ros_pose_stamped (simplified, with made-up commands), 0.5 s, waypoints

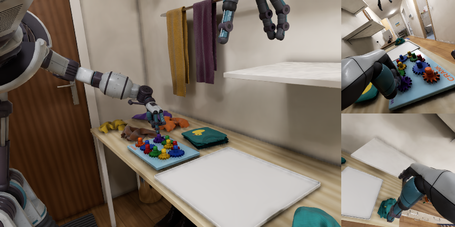R 564 -353 523, 0 0 -100, 100 0 0, 119, tips 21 -14 152, 30 130 154, 6 130 155. L 558 379 78, -3 -35 -94, -22 92 -34, 0, tips 30 -54 100, 26 -60 154, 9 -54 93. Camera 165 -845 518, 35 90 -26, 92 -38 -8
right_pose: {position: {x: 0.5644, y: -0.3534, z: 0.5233}, orientation: {x: -0.707, y: -0.707, z: 0.000, w: 0.001}}
right_gripper: {position: 0.1190}
right_thumb: {thumb_x: 0.0213, thumb_y: -0.0136, thumb_z: 0.1519}
right_index: {index_x: 0.0299, index_y: 0.1296, index_z: 0.1536}
right_middle: {middle_x: 0.0057, middle_y: 0.1303, middle_z: 0.1545}
left_pose: {position: {x: 0.5580, y: 0.3790, z: 0.0777}, orientation: {x: 0.105, y: -0.978, z: 0.175, w: 0.032}}
left_gripper: {position: 0.0000}
left_thumb: {thumb_x: 0.0298, thumb_y: -0.0539, thumb_z: 0.1000}
left_index: {index_x: 0.0258, index_y: -0.0599, index_z: 0.1537}
left_middle: {middle_x: 0.0088, middle_y: -0.0543, middle_z: 0.0931}

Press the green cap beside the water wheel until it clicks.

right_pose: {position: {x: 0.5662, y: -0.3523, z: 0.5247}, orientation: {x: -0.707, y: -0.707, z: 0.000, w: 0.000}}
right_thumb: {thumb_x: 0.0212, thumb_y: -0.0135, thumb_z: 0.1519}
right_index: {index_x: 0.0300, index_y: 0.1295, index_z: 0.1536}
left_pose: {position: {x: 0.5783, y: 0.3325, z: 0.0895}, orientation: {x: 0.105, y: -0.979, z: 0.171, w: 0.033}}
left_thumb: {thumb_x: 0.0298, thumb_y: -0.0545, thumb_z: 0.0997}
left_index: {index_x: 0.0251, index_y: -0.0591, index_z: 0.1538}
left_middle: {middle_x: 0.0089, middle_y: -0.0542, middle_z: 0.0931}
